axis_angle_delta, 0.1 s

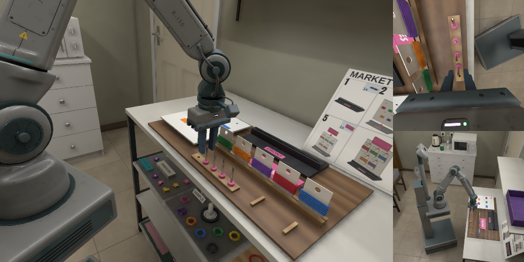R 409 -228 72, 1 1 -100, -91 40 0, 24. Base. Camera -79 -477 409, 76 45 -47, 53 -85 5

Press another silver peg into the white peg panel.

position: 0.0 0.0 -2.7; rotation: -0.51 -0.34 -0.79 0.1
base: 0.0 0.0 0.0
